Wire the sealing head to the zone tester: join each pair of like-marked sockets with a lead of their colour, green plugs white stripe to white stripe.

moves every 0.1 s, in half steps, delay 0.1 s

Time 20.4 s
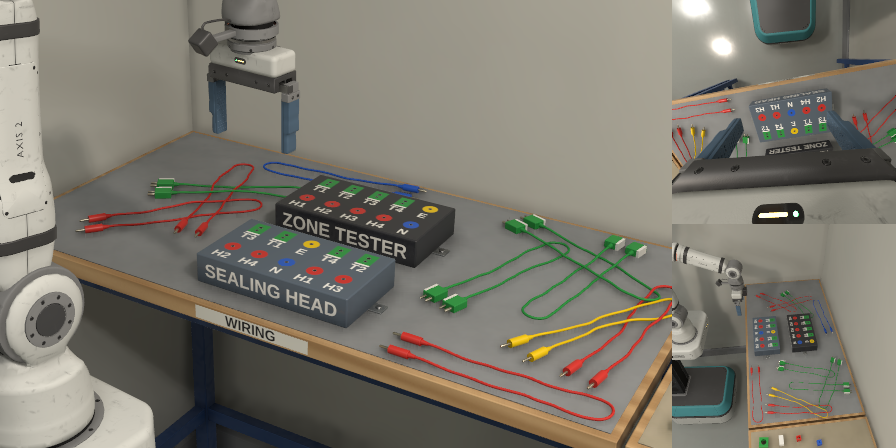C526 R478627587501600501419500559110e418549519

hold
B503500499
B510500495
B520500490
B530499483
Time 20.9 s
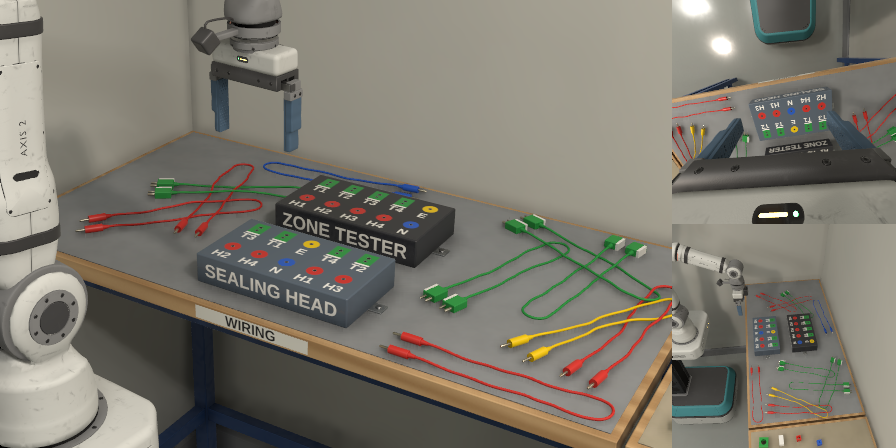C526 R479626589501600501419500559110e419549520

B538499477
B544499473
R500500500 B547499469
B549498467
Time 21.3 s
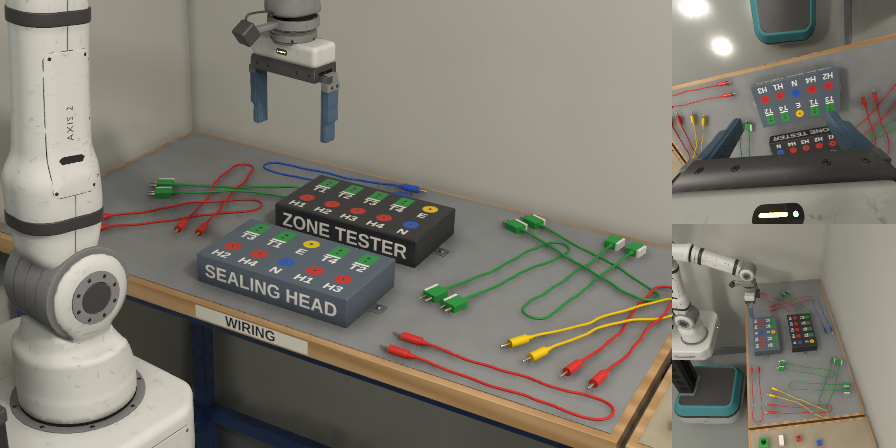C526 R493627599501600501422500563110e429549532

B548498467
B545497469
B538497473
B530497479
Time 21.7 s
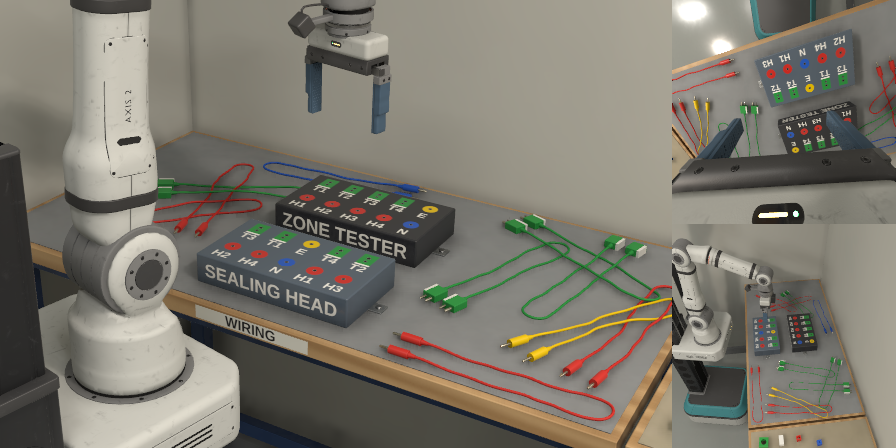C526 R511627609501600500427500568110e443549546

B521496489
B511495497
hold
hold
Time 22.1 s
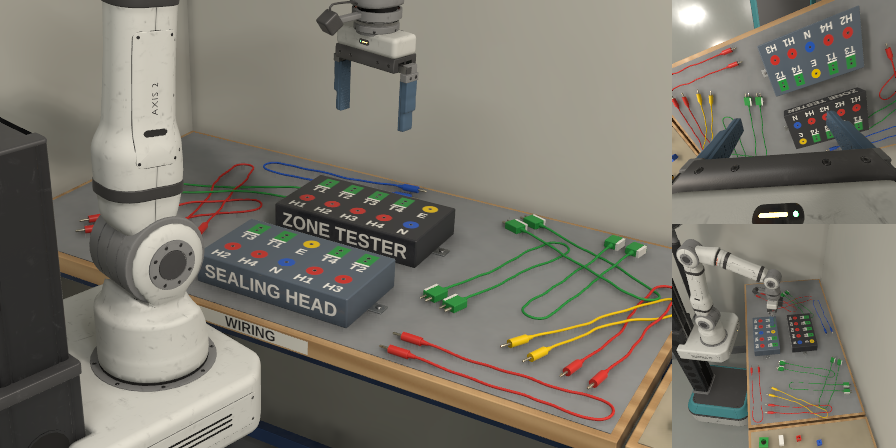C526 R519627612501600500429500571110e449549553

hold
hold
hold
R508504494500500500460 B500500500
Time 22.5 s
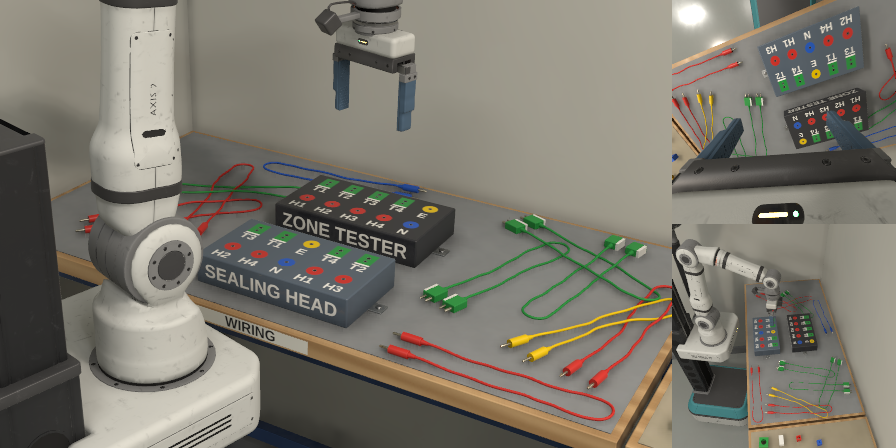C526 R519627612501600500429500571110e449549553

R520512487497500502460
R538530471490502510460
R554548458485504519460
R566562452480504523460
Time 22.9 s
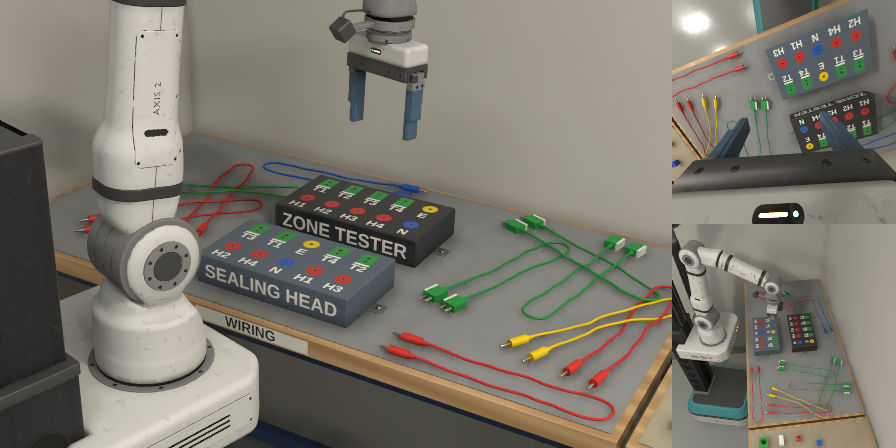C526 R524631607496600496430500571088e453549555

R569566449480504523460
R570566446479504521460
R571566445480504520460
R573568447480504520468
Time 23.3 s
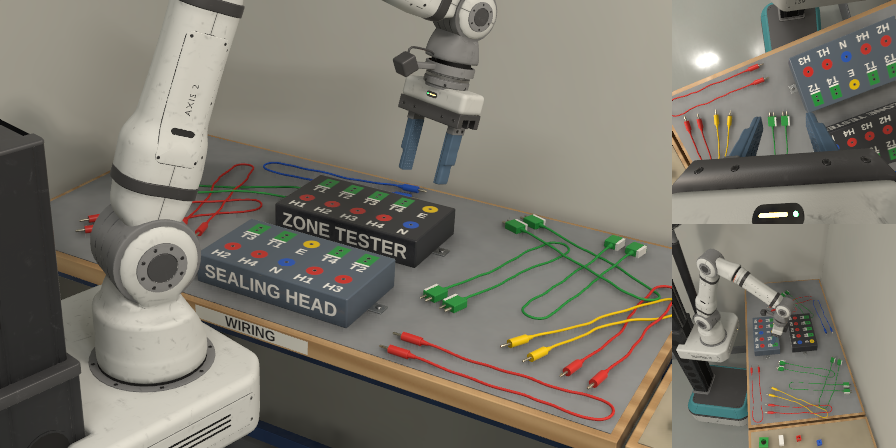C526 R539645596479596482432498574052e473554565

R570568446479504521500
R570566446479504521500
R571566448481504522500
R571566448481504522500
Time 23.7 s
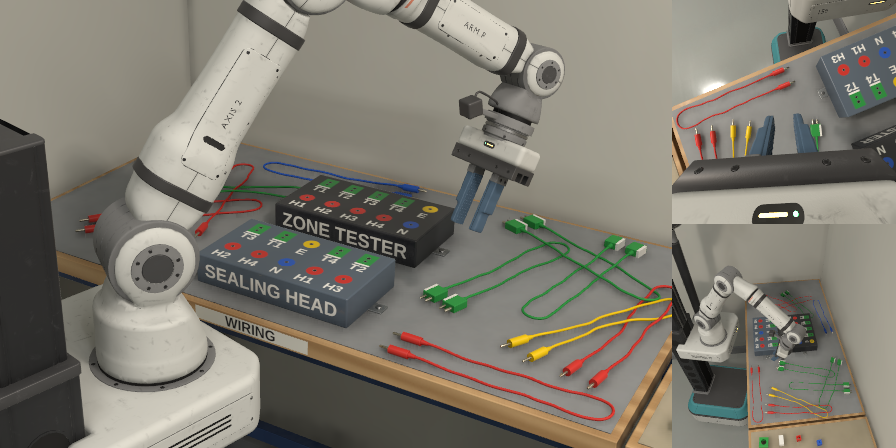C526 R554659585463588470435498576024e496565571

R571566448480504520500
R571564448480504520500
R569564449479504521500
R563564451479504521500
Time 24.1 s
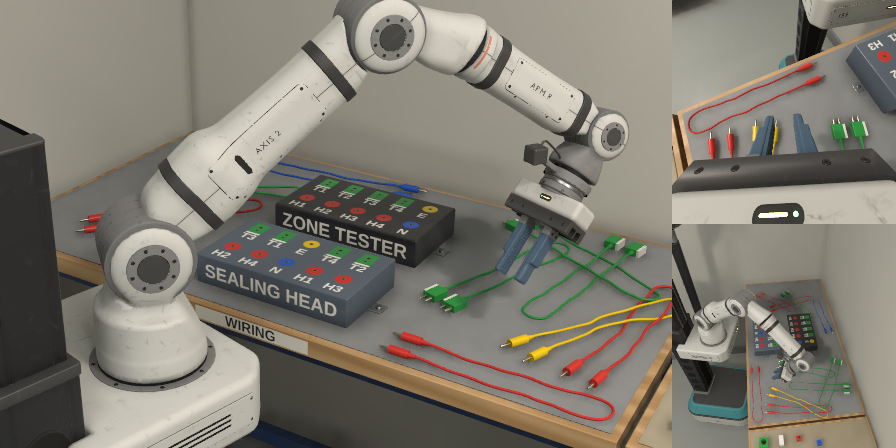C526 R569672574448576460438499578024e518583573

R555560457482504519500
R537548469489502511500
R518534481
R505516491
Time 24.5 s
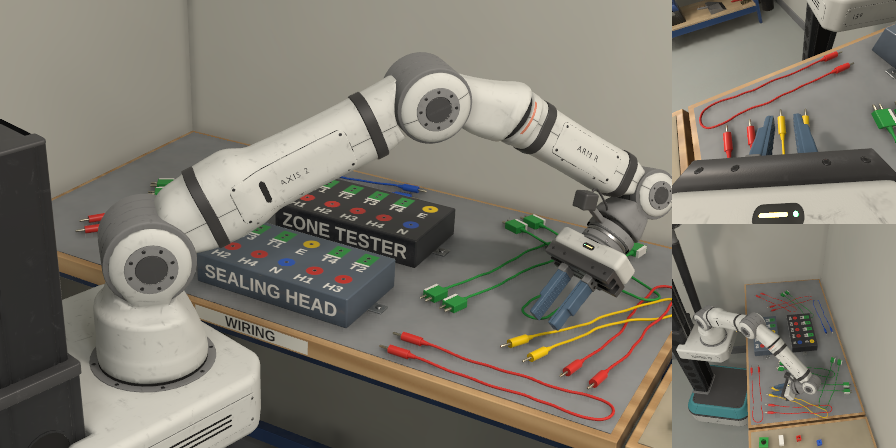C526 R579684566439564454440500580024e533605573

hold
hold
hold
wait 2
R495514496500498500500
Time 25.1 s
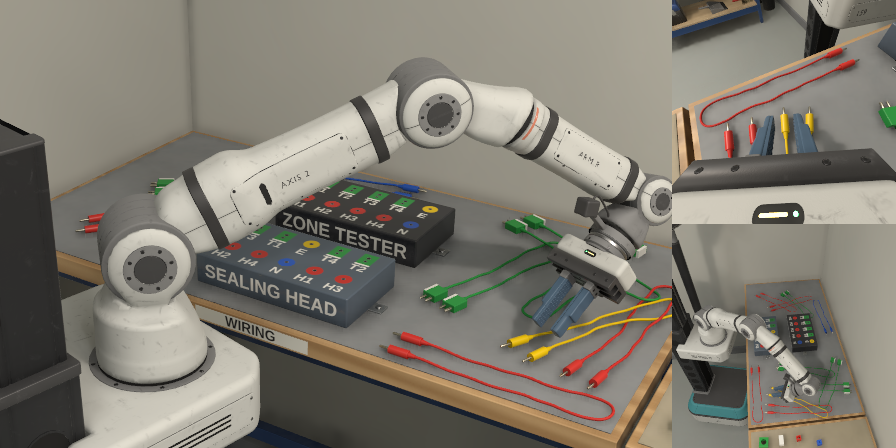C526 R579685565439565454440500580024e534607572

R490528490500496503500
R487534490
R491530492500498500500
R494524495
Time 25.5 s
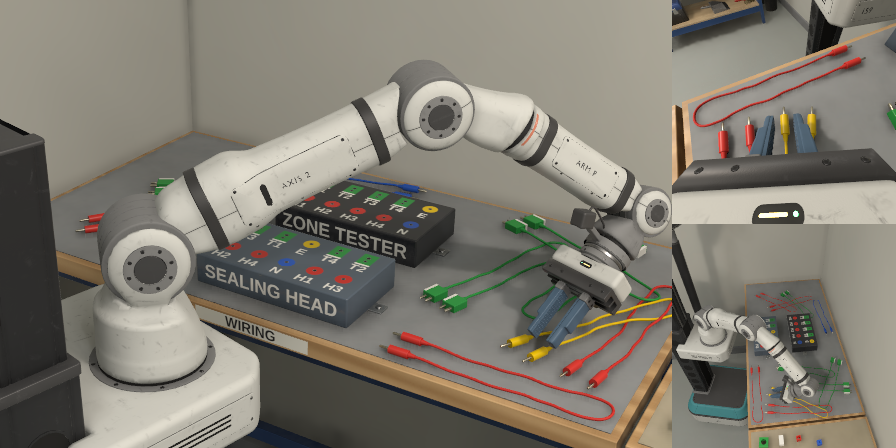C526 R578690564439564453438500579024e534608572

R495520496
R499516498
R500510500
R500506500
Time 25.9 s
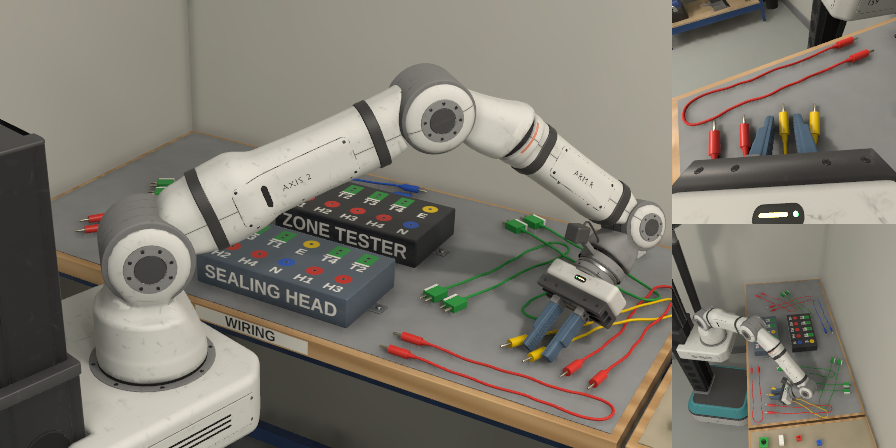C526 R577694563440564452438500579024e535609572

hold
R500506500500500500476
hold
hold
hold
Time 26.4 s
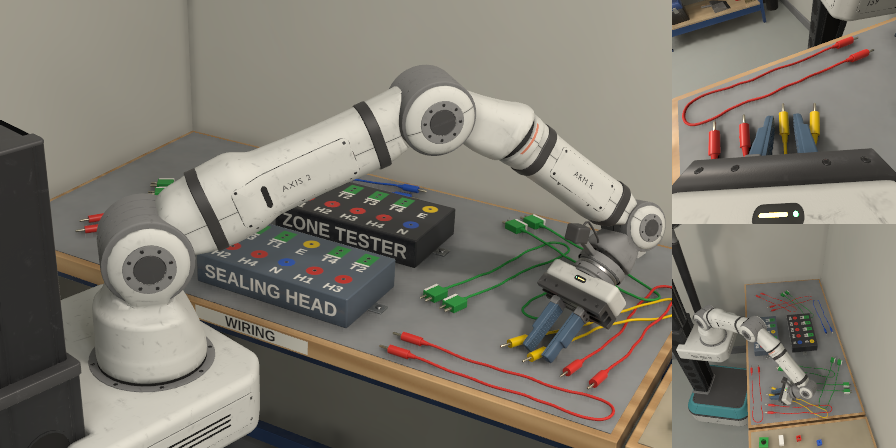C526 R577694563439563452438500579024e535610572

hold
hold
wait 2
R498492501
R495476504502502499500
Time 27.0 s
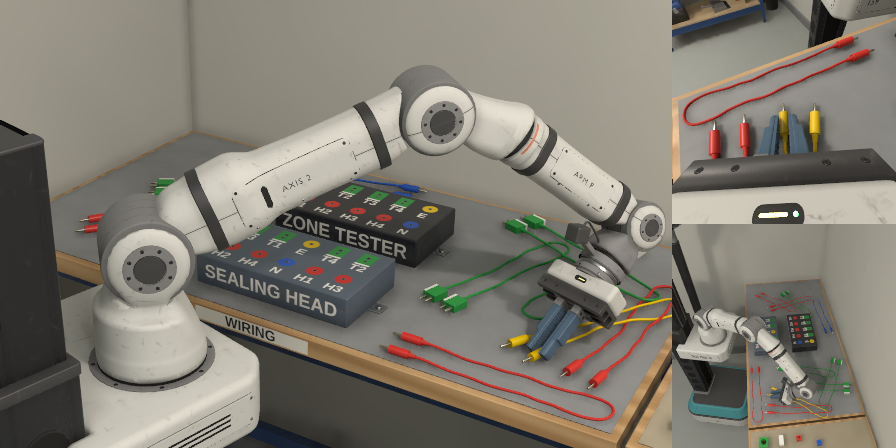C526 R577694563440564452438500579011e535610572

R484458512501506492500
R469452522502510483500
R454460535503514475500
R445472543502518470500
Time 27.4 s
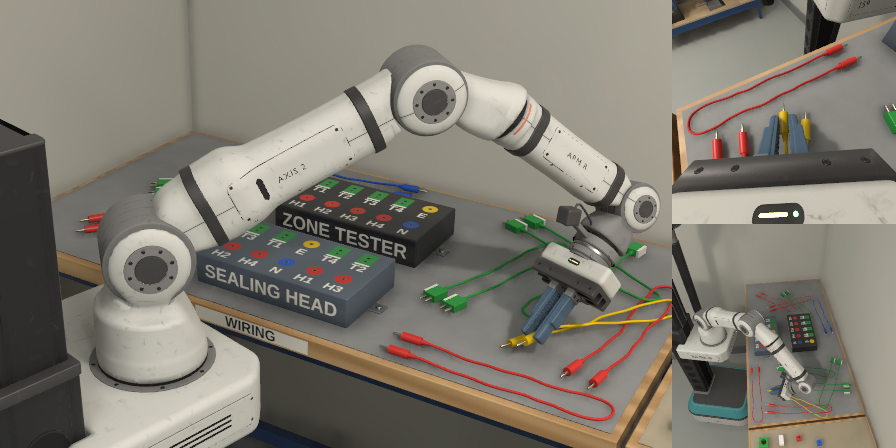C526 R573688566442568455441503581011e530601572

R440480546502522466500
R439482549503522465500
R439482549503522465500
R438480548503522468500
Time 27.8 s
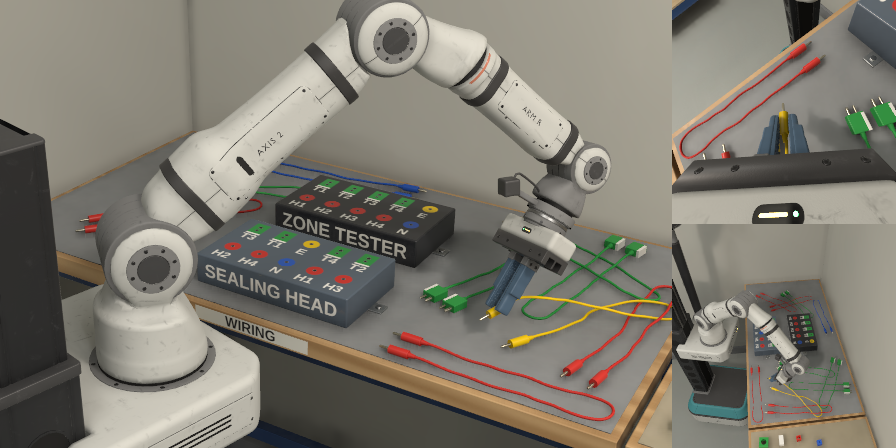C526 R561683575454581463455515588011e517582573

R440480546503522468500
R441480545504520466500
R441480548503520465500
R441480548502520466500
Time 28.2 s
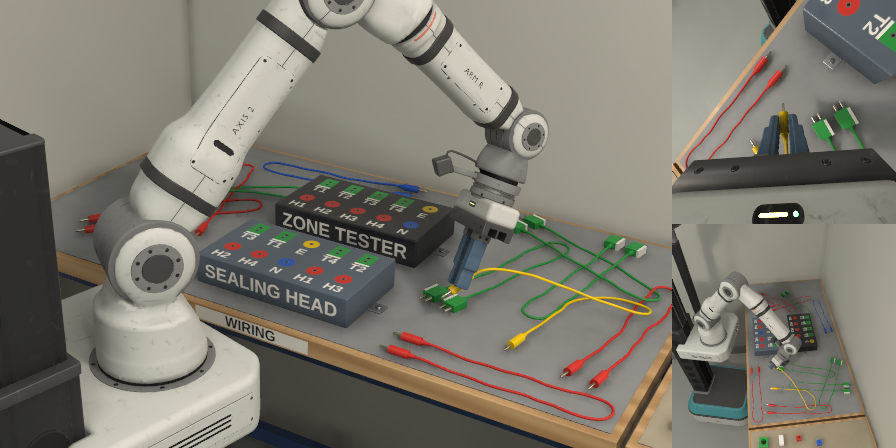C526 R549679585470591471474522594011e500568574

R440480546503520468500
R441480545503522468500
R441480545502522466500
R441482545502520466500
